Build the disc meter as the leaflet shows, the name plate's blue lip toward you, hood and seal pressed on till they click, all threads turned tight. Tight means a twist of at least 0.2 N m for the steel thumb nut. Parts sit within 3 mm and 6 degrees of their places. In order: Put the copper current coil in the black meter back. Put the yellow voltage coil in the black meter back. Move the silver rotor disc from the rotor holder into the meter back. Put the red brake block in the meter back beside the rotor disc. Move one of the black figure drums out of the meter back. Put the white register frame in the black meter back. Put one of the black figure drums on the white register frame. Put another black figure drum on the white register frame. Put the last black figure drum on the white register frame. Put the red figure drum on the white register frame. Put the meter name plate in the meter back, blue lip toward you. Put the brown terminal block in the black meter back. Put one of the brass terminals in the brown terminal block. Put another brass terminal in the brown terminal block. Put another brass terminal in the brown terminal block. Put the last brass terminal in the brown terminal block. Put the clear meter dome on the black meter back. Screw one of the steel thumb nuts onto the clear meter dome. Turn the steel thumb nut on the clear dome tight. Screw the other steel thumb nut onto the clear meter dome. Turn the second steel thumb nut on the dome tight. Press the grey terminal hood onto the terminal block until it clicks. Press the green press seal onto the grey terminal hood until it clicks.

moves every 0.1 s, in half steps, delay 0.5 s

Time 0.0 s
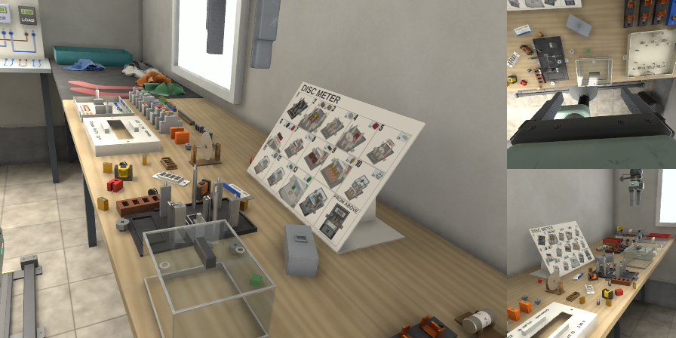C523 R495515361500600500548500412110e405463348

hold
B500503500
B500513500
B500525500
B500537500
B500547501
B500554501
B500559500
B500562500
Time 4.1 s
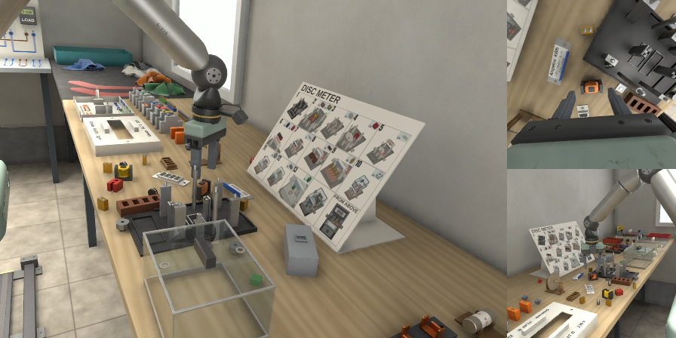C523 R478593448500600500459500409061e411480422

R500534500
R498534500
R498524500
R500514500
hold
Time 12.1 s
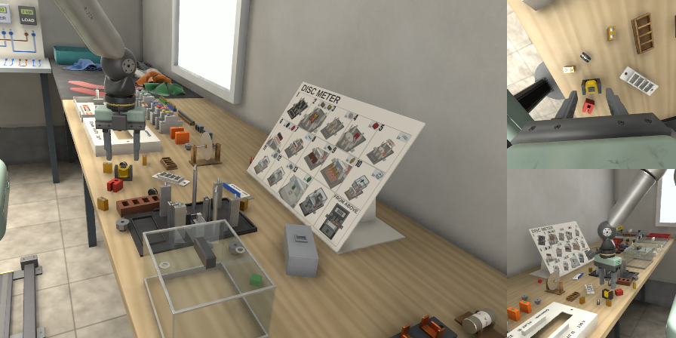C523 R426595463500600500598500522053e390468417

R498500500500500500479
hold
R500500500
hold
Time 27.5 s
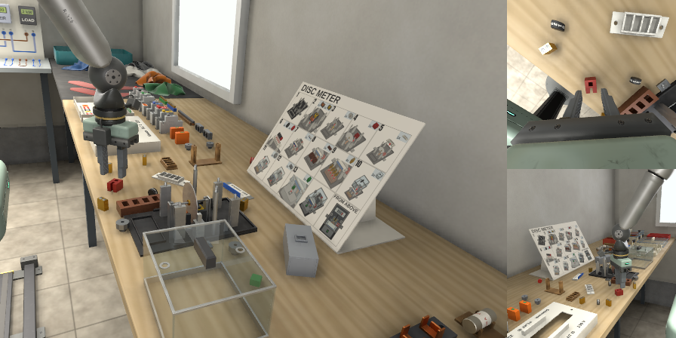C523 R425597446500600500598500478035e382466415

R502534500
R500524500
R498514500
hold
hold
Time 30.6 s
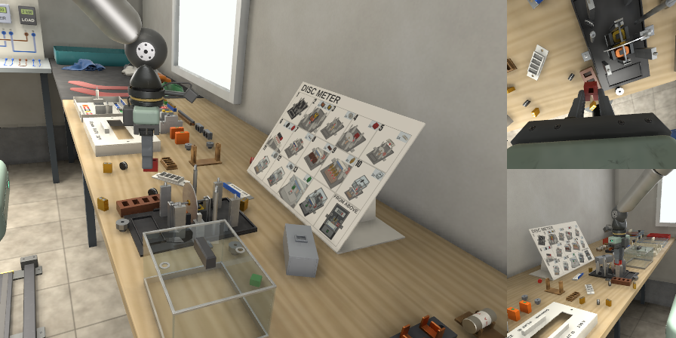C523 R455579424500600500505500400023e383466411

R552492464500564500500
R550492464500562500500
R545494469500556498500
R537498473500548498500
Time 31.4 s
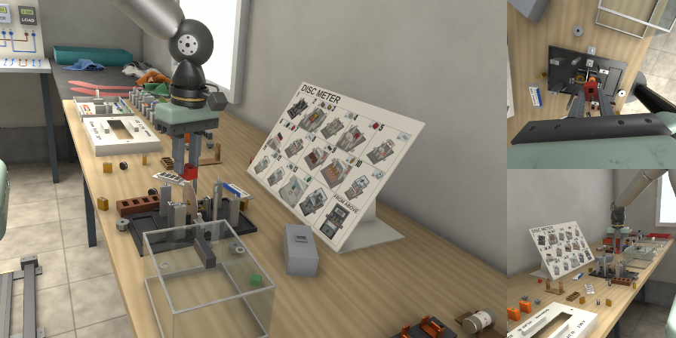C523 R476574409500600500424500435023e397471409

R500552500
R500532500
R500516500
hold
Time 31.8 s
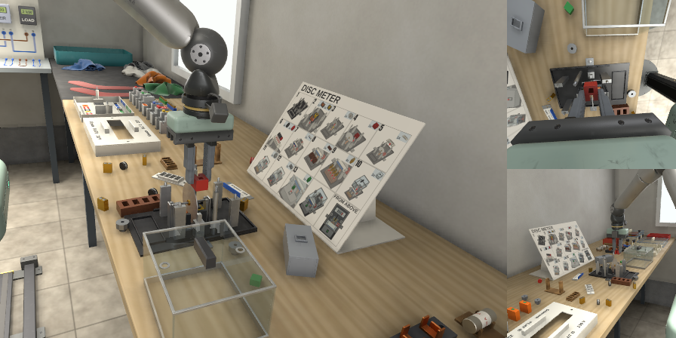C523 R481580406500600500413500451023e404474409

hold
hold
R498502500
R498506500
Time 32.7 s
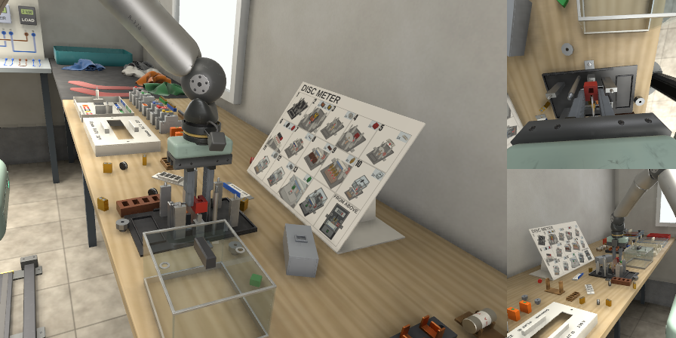C523 R481589406500600500412500452023e408477410

R500512500
R500510500
R500508500
R500506500
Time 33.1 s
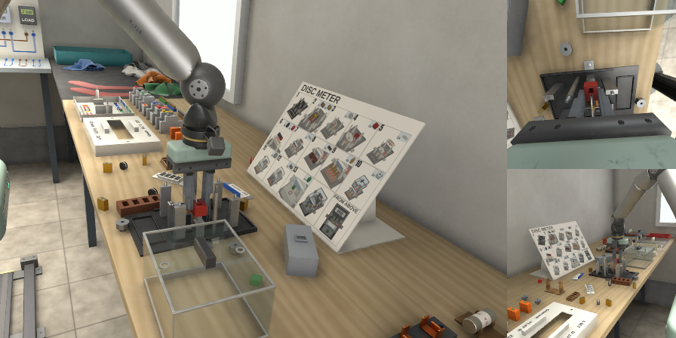C523 R481591406500600500412500452023e409478410

hold
hold
R500500500498500500510
R500500500498500500505
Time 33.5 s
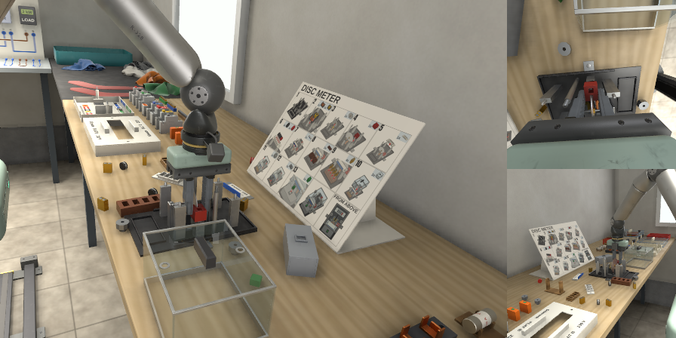C523 R480594406500600500412500452023e410479410

R500498500
R500478498
R500454500502500500500
R500430500
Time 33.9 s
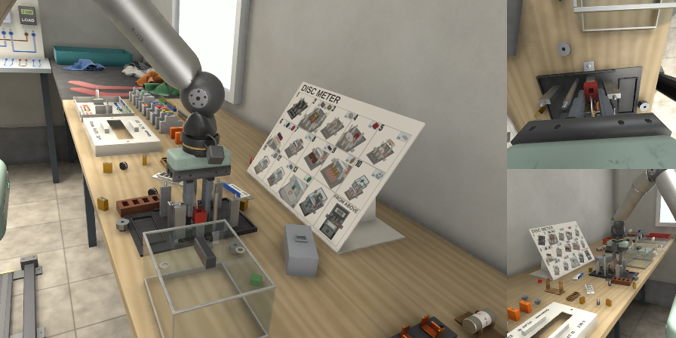C523 R481594406500600500412500452033e410479410

R500420502
R499434510500492500500
R503458522500482502500
R505482546502464504500
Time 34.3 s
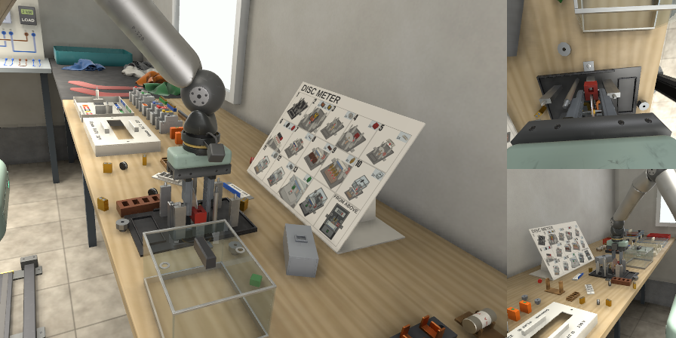C523 R481591406500600499412500452028e408477410

R508498566504446503500
R509508577504438503500
R509508579502436504500
R507508572502442504500
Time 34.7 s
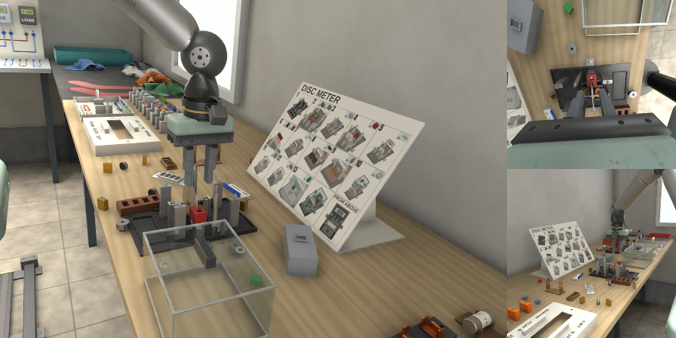C523 R481576407500600500415500448028e402473410

R505510560502452504500
R505528540502468504500e527518503
R503550522500482502500e528520501
R501568508500492500500
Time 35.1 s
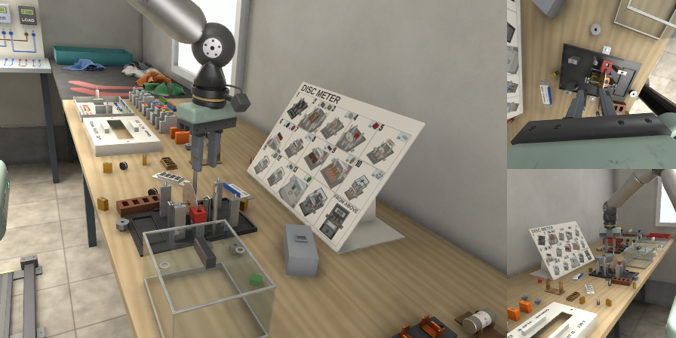C523 R482576422497600502443500418028e405475413

R500574504
R500560500
R500540500
R500520500
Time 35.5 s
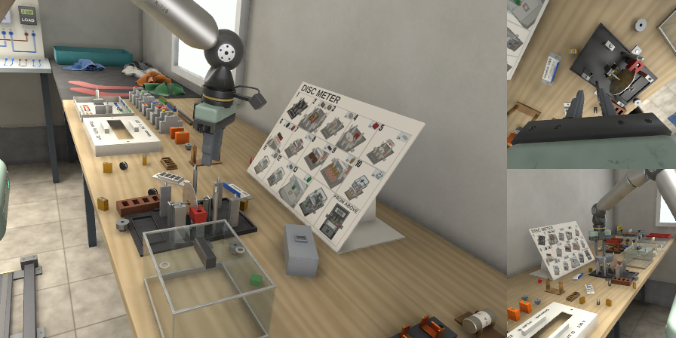C523 R484582433493600501473499404028e411479414

hold
hold
hold
R500500500
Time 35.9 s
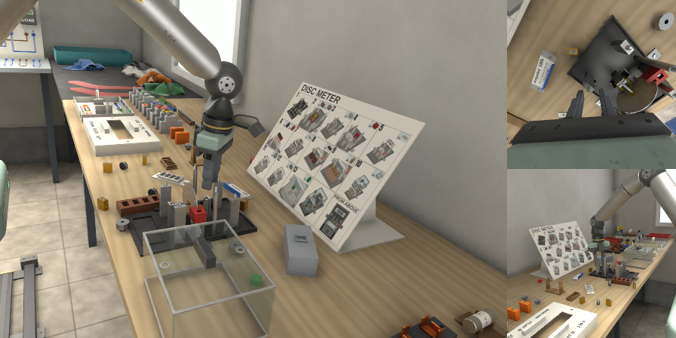C523 R484594434493600502474500403028e416484415

R500506500
R500522500
R500534500
R498532500
R500522500
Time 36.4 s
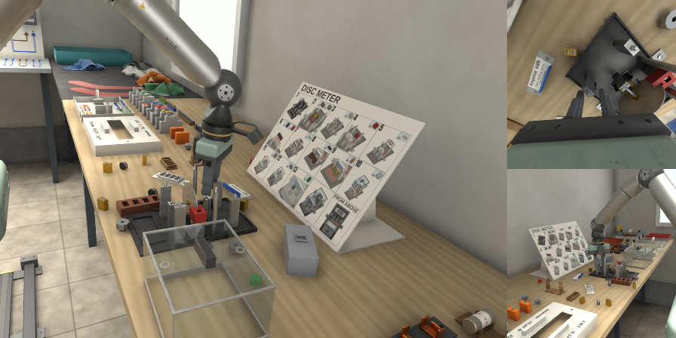C523 R484596434493600502474500404028e417484415

R500510500
hold
R500500500500500500483
R500500500
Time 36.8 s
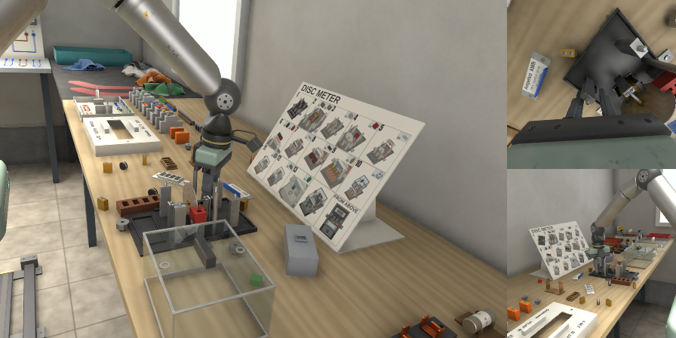C523 R483603434493600502474500404028e419486416

hold
hold
hold
hold
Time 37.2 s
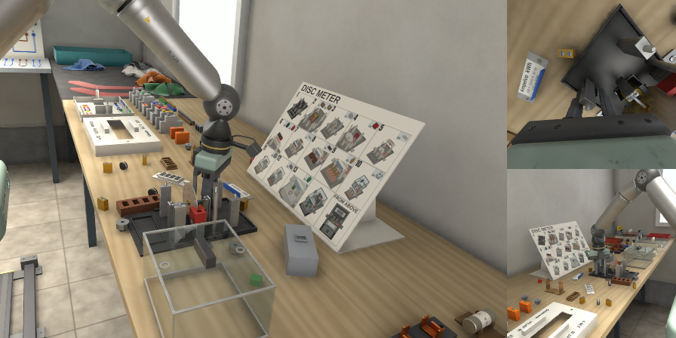C523 R484603434493600502474500404020e420487416

R500476500
R500446500
R500418500
R500402500
R500406500
R497426504500502500500
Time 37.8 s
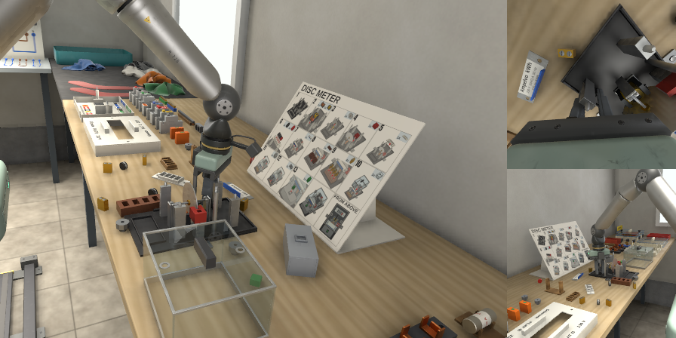C523 R484601434493600502474500404020e419486416

R492456517500508500500
R483486530500514500500
R473530547500522502500
R465564559500528502500
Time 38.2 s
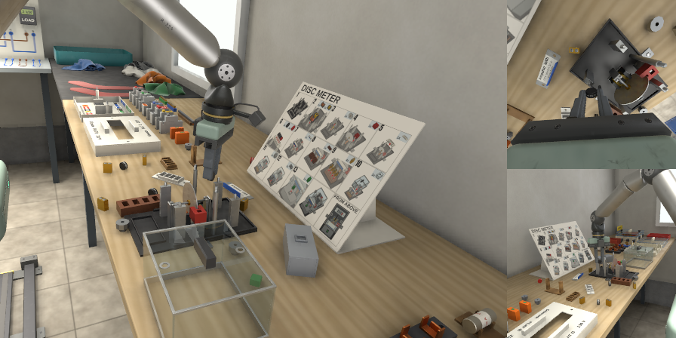C523 R483581434494600502474500404020e410479415

R463582565500530500500
R465584563500528498500
R473576547500522500500
R481566530500514500500
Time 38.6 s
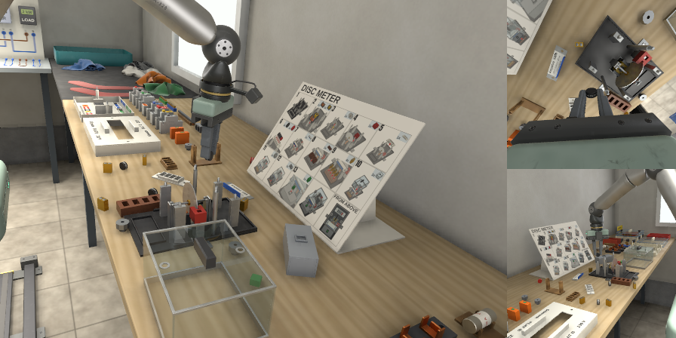C523 R480578441493600503463500407020e407477417

R490550515500508500500
R497532504
R500516500
hold
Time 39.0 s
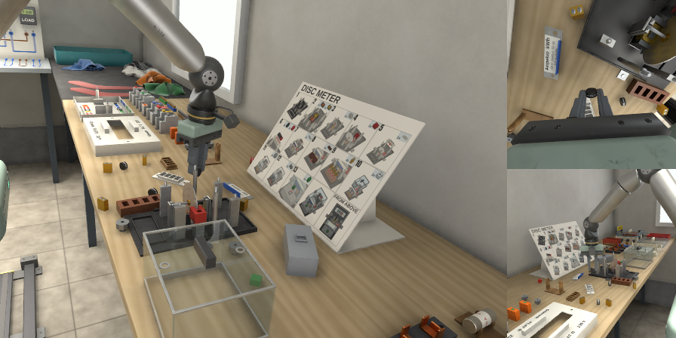C523 R472598454494600503444499417020e411481425

R500500500
hold
R500500500500500500510
R500500500500500500509
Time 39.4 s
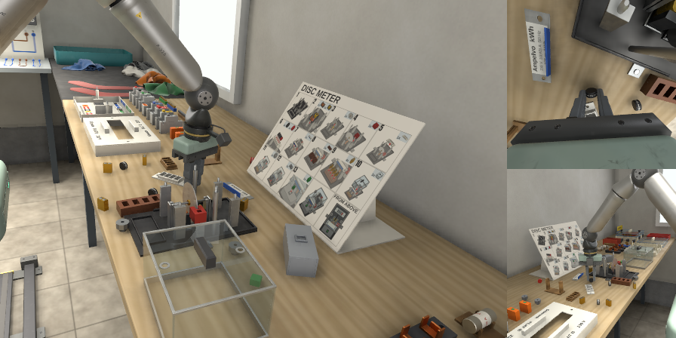C523 R471605456494600503442499419020e414484428

hold
hold
R500496500
R500480500
R498462502e482484488
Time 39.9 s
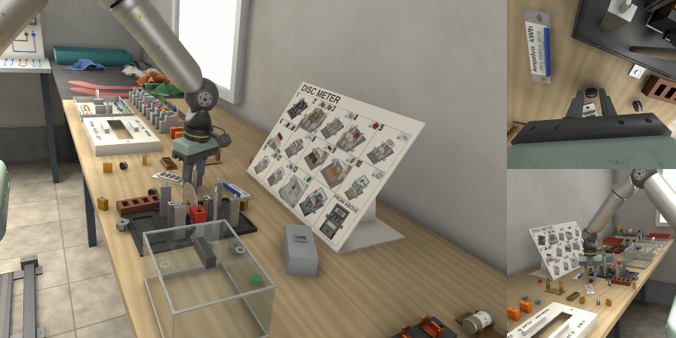C523 R471605456494600504442499419029e414484428

R489458509500496498500
R478464517498490498510
R457476531498484496500
R445492543497478494500
R446508541497478494500
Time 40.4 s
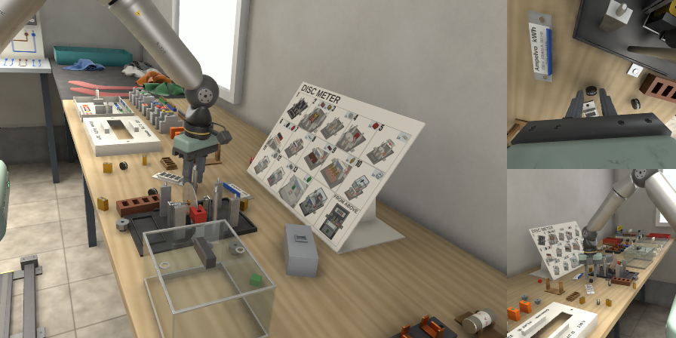C523 R471600456494600504442499419029e412482427

R460520533497482494500
R472522521500490496500
R483518512500494498500
hold
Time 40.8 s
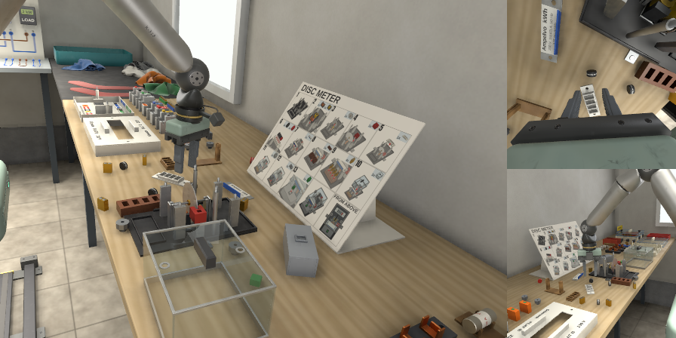C523 R462595462497600502452500412039e404477428

R498502502
hold
hold
R500516500
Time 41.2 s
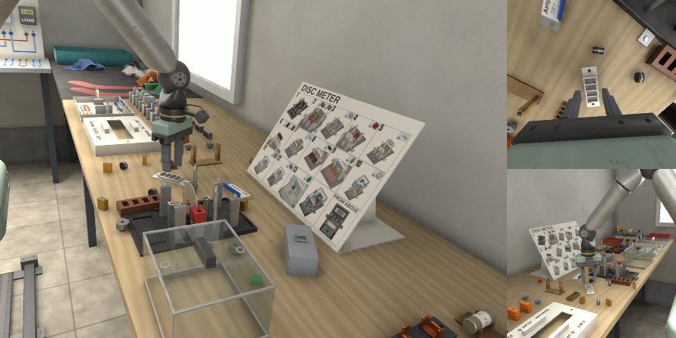C523 R456599468500600500461500408039e402477431

R500530498
R500530500
R500522500
R500512500
hold
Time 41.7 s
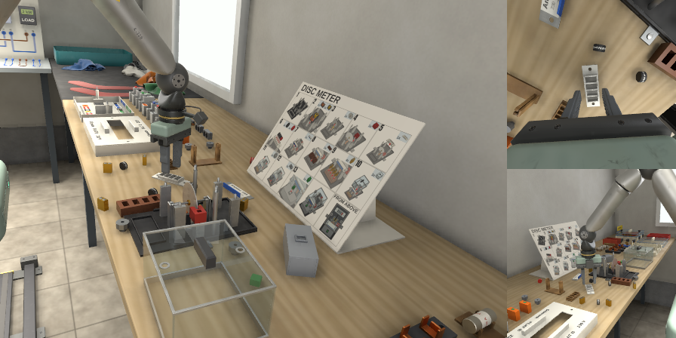C523 R455602468500600500461500408039e403478432

hold
R500500500500500500479
hold
hold
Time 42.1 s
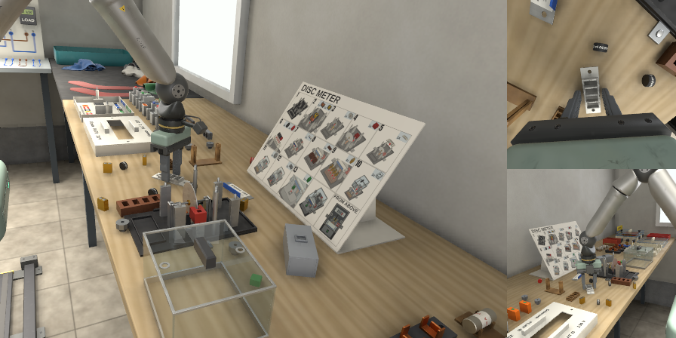C523 R455606468500600500461500408039e405480433

hold
hold
hold
R502478498
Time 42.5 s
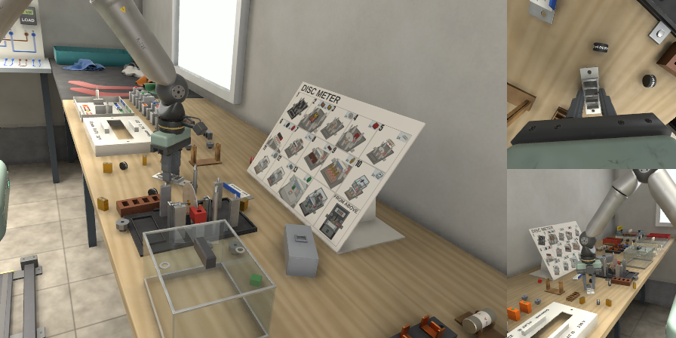C523 R455606468500600500461500408028e405480433

R505454493500504500500
R521442475500512500500
R541440455500520500500
R555438439500526500500
R562438430500530500500
R568438425500532500500
R567440423500534500500
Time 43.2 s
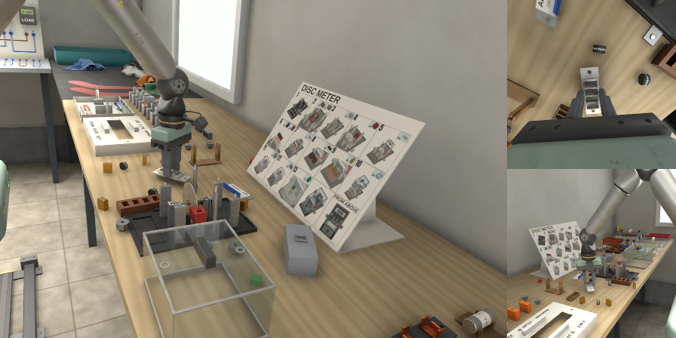C523 R456599466500600500459500409028e401477430

R566450426500534500500
R566464426498532500500
R566488426498532500500
R562510430500530500500e546524480
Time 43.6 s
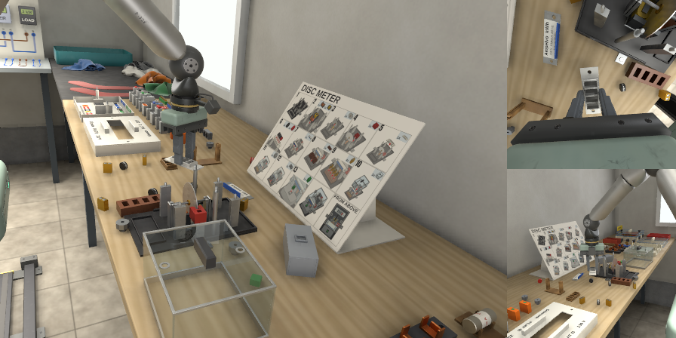C523 R469585452500600500441500420028e400474424

R548528446500524500500
R532536462500516498500
R516534482500508498500
R505526493
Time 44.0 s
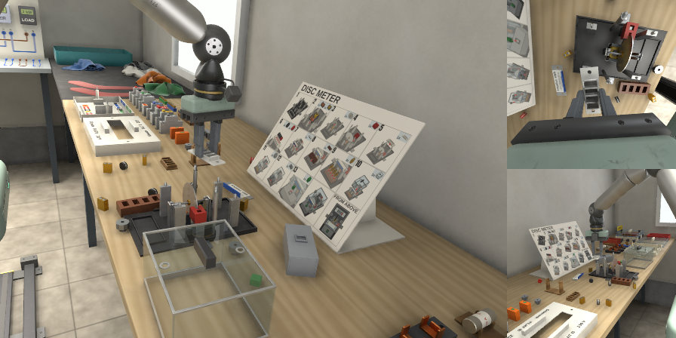C523 R486575433500600500420500440028e406477420

R502514500
hold
hold
R498502500
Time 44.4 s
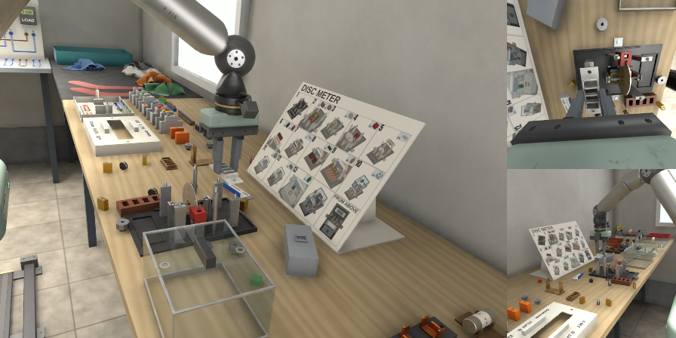C523 R494582424500600500413500451028e414482417

R498506500
R500508502
R500510502
R500512500
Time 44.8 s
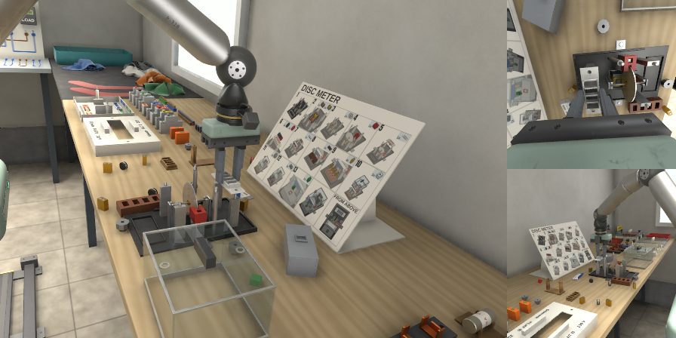C523 R494584424500600500413500451028e414482417

R500512500
R500512500
R500510500
hold
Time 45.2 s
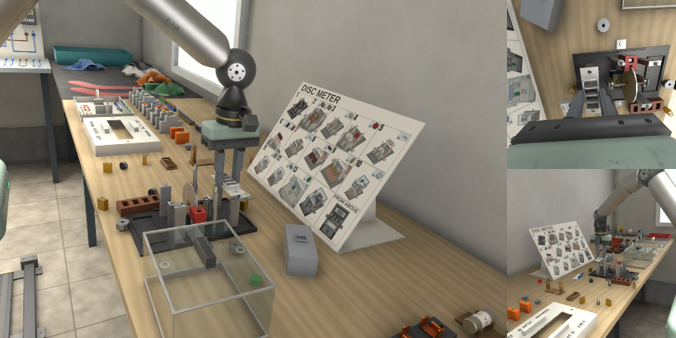C523 R494586425500600500413500451028e415483418

hold
R500502500500500500510
R500502500500500500508
hold
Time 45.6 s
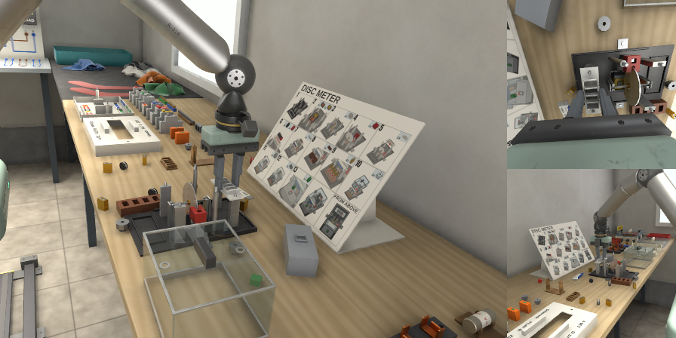C523 R494588424500600500413500451028e416483418

hold
R500494500
R498476502
R495462509500496500500
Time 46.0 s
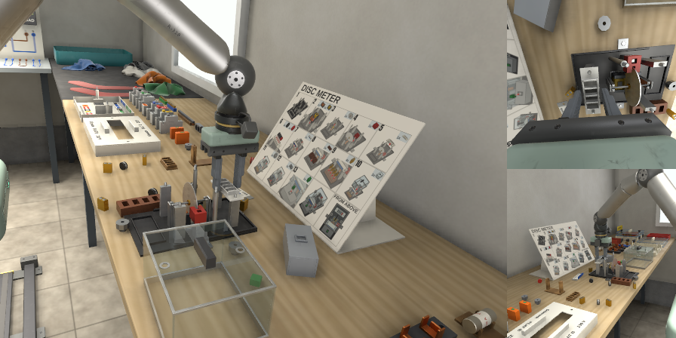C523 R494589424500600500413500451036e416484418

R483468526500490500500
R467486546500482500497
R450500568500474500500
R441514582500468500500
R443536581500468500500
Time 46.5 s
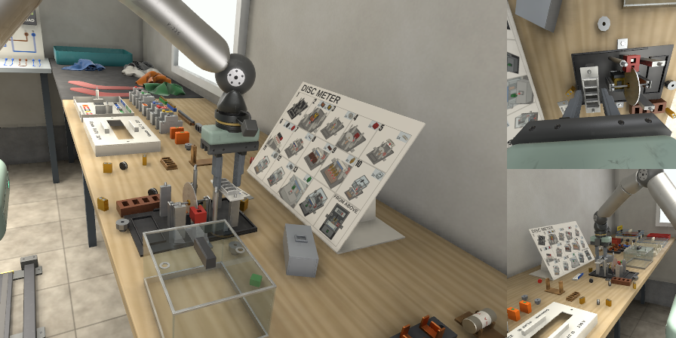C523 R493584425500600500413500450036e414482418

R450552572500472502500
R458554557500476502500
R467546546500482500500
R477534531500488500500
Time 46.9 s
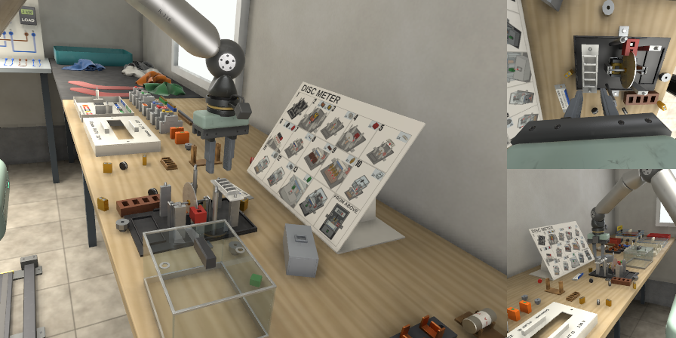C523 R485583437501600500422501437033e407478422

R486524518500494500500
R495510509
hold
R500500500
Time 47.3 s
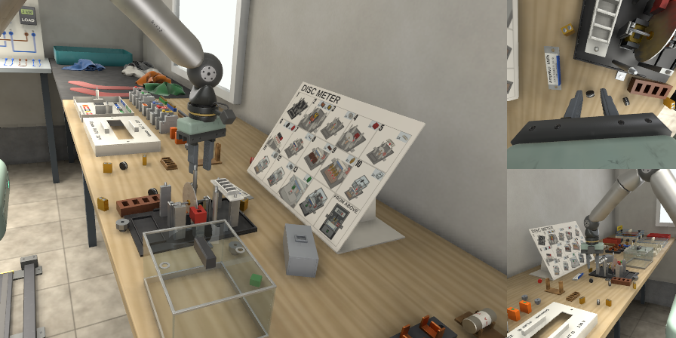C523 R474593452500600500437500423033e408479427

hold
R500504500500498500500
R502518498500492500500
R500532498500490500500
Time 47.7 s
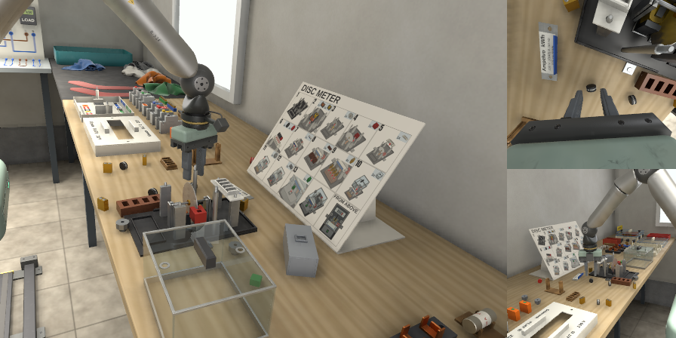C523 R472597455500600500440500420033e408480429

R500534500500494500500
R500526500
R500514500
hold
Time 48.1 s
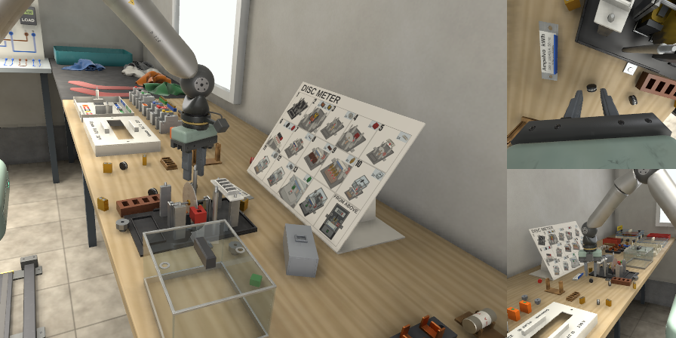C523 R472599455500600500442500418033e409481429

hold
R500500500500500500479
hold
hold
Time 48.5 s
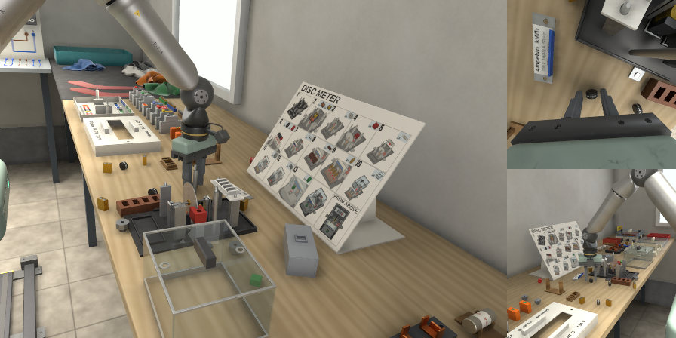C523 R472605455500600500444500417033e412483430

hold
hold
hold
R502476498
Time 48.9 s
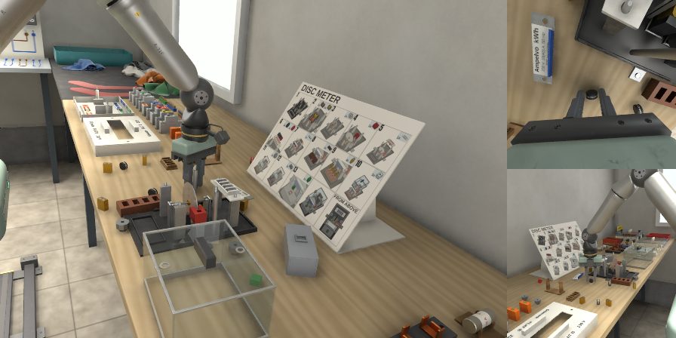C523 R472605455500600500444500417021e412483430

R505452491500504500500
R521440471500516500500
R540436449500526500500
R550432432500534500500
R554432425500540500500e500494466
R550442432500536500500
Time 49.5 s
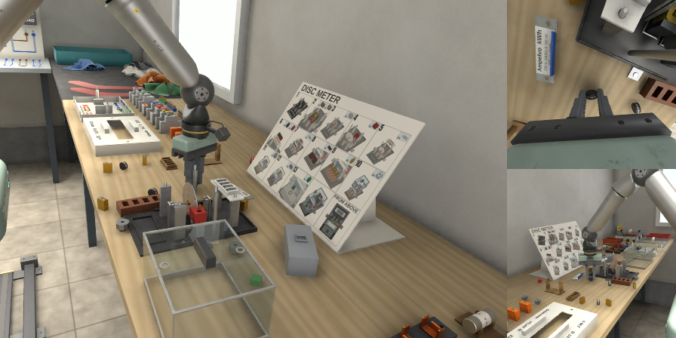C523 R472600454500600500443500418020e410481428

R545456440500530500500
R533478456500524500500
R524500469500518500500
R514516480
